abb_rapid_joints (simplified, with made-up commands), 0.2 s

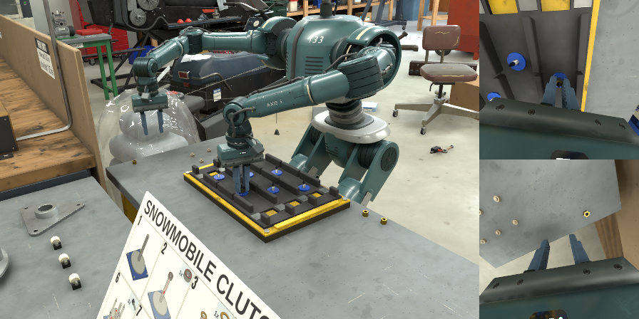R joints 94 43 -100 81 94 -83 -39, 538 -262 101, 0 0 -100, 97 -24 0, 39. L joints 98 38 -113 97 94 -71 -49, 476 180 50, 0 0 -100, 97 -26 0, 12. Torso joints 313. Base. Camera 1019 1070 585, -48 -78 -40, -84 54 -5
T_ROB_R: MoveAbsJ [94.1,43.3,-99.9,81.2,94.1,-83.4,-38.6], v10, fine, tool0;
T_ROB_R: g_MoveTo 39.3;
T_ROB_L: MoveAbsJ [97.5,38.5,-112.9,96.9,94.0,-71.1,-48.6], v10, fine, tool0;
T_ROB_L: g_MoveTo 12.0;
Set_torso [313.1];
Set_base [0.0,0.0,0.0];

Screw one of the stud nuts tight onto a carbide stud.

T_ROB_L: MoveAbsJ [96.6,38.9,-111.7,96.8,93.4,-72.0,-77.4], v30, fine, tool0;
T_ROB_L: g_MoveTo 6.6;
Set_base [0.1,0.0,0.0];
